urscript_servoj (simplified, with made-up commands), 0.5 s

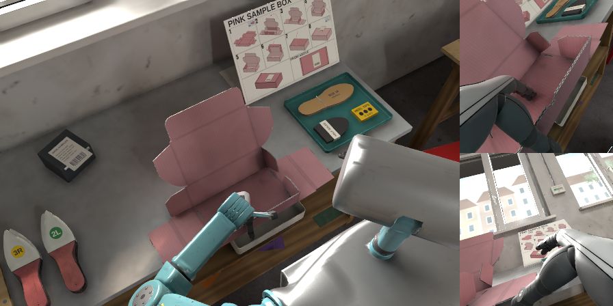R joints -17 2 26 91 136 -52 -70, 385 -296 820, 70 70 -18, 66 -52 55, 95, tips 15 -8 124, 21 102 125, 4 102 125. L joints 49 27 -70 112 33 -75 55, 406 24 809, -22 -9 -97, -91 38 17, 96, tips 16 8 123, 21 -105 125, 5 -105 125. Torso joints 294. Base. Camera -29 344 1931, 49 -29 -82, -51 -86 0
right: servoj([-0.2929, 0.0293, 0.4554, 1.5872, 2.3657, -0.9050, -1.2254])
right: rq_move(2)
right: set_thumb([0.015, -0.008, 0.124])
right: set_index([0.021, 0.102, 0.125])
right: set_middle([0.004, 0.102, 0.125])
left: servoj([0.8630, 0.4792, -1.2283, 1.9530, 0.5706, -1.3138, 0.9661])
left: rq_move(0)
left: set_thumb([0.016, 0.008, 0.123])
left: set_index([0.021, -0.105, 0.125])
left: set_middle([0.005, -0.105, 0.125])
set_torso([0.294])
set_base([0.000, 0.000, 0.0000])

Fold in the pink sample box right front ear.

right: servoj([-0.2065, -0.0246, 0.4769, 1.4200, 2.4202, -0.9651, -1.3011])
right: rq_move(3)
right: set_index([0.021, 0.101, 0.125])
left: servoj([0.8642, 0.4695, -1.2316, 1.9136, 0.6039, -1.3066, 0.9452])
left: rq_move(1)
left: set_thumb([0.016, 0.008, 0.122])
left: set_index([0.021, -0.106, 0.124])
left: set_middle([0.003, -0.120, 0.123])
set_base([0.000, 0.000, 0.0002])
